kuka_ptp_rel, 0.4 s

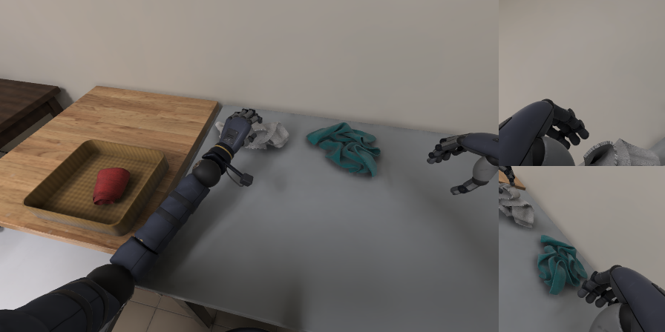R joints 34 98 -36 122 80 -40 20, 477 -377 982, 17 5 -98, 95 25 17, 59, tips 15 10 125, 21 84 126, 4 84 126, -12 85 122, -27 87 109. L joints 25 13 -31 86 -24 -4 48, 688 37 904, 79 -39 -47, -42 21 -88, 33, tips 15 -23 124, 21 -71 125, 4 -71 125, -13 -71 121, -28 -73 110. Torso joints 643. Base. Head 5 48. Camera 129 7 1352, 67 6 -74, 9 -100 0

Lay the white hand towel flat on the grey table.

R: PTP_REL {A1 -0.01, A2 -0.03, A3 0.00, A4 -0.05, A5 0.03, A6 0.00, A7 -0.05}
R: GRIP(59.6)
L: PTP_REL {A1 1.04, A2 -0.79, A3 0.00, A4 -1.77, A5 -0.03, A6 0.53, A7 -0.16}
L: GRIP(30.0)
L: SET_thumb({thumb_x -0.2, thumb_y -2.4, thumb_z 0.0})
L: SET_index({index_x 0.0, index_y 2.6, index_z 0.0})
L: SET_middle({middle_x 0.0, middle_y 3.3, middle_z -0.2})
L: SET_ring({ring_x 0.0, ring_y 2.0, ring_z 0.0})
L: SET_little({little_x -0.1, little_y 2.7, little_z 0.0})
